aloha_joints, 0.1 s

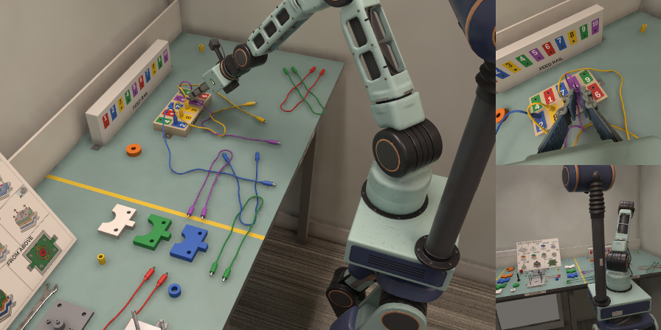R joints 38 36 17 108 1 -7 -15, 649 -253 998, 68 -18 -71, -26 -97 0, 10. Torso joints 405. Base. Camera 25 926 1928, 27 -68 -68, -93 -36 0
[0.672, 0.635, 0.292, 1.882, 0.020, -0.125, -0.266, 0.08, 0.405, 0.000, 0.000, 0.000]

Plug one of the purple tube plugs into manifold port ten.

[0.669, 0.645, 0.290, 1.877, 0.019, -0.131, -0.267, 0.00, 0.405, 0.000, 0.000, 0.000]
